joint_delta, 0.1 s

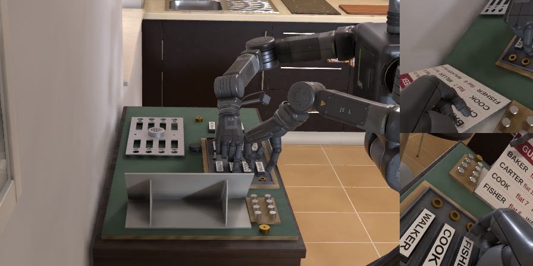R joints 80 20 -90 89 93 -51 -27, 443 63 38, 1 1 -100, 1 100 1, 42, tips 15 7 124, 15 84 125, 6 45 63, -10 43 56, -22 42 51. L joints 95 84 -90 127 78 -57 22, 402 301 145, 0 0 -100, -91 41 0, 14, tips 15 -26 124, 15 -68 125, 7 -43 74, -10 -40 66, -21 -39 59. Torso joints 282. Base. Camera 607 1761 804, -4 -93 -37, -100 3 3

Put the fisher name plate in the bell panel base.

R500500500500500500500486t500501500i500499500m500500500r500499500l501499501 L500500500500500500500501t500500500i500500500m500500500r500500500l501500499 B500500500
